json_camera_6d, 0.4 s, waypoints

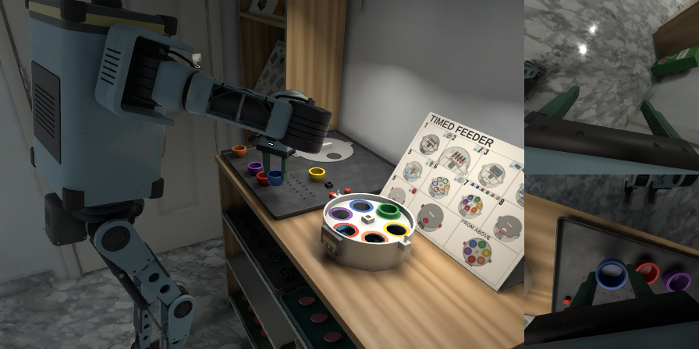R 41 -3 1211, 1 89 46, -81 -27 53, 53. L -617 291 1580, -58 81 13, -77 -59 25, 110. Base. Camera 1454, -1 -88 -47
{"right": {"position": [0.041, -0.003, 1.211], "rotation": [-0.592, 0.382, -0.709, -0.806, -0.265, 0.530], "gripper": 0.053}, "left": {"position": [-0.617, 0.291, 1.580], "rotation": [-0.277, -0.047, -0.960, -0.769, -0.588, 0.251], "gripper": 0.110}, "base": [0.000, 0.000, 0.000]}

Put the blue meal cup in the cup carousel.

{"right": {"position": [0.090, -0.051, 1.151], "rotation": [-0.488, 0.406, -0.772, -0.873, -0.220, 0.436], "gripper": 0.047}, "left": {"position": [-0.617, 0.291, 1.580], "rotation": [-0.277, -0.048, -0.960, -0.769, -0.588, 0.251], "gripper": 0.110}, "base": [0.000, 0.000, 0.000]}
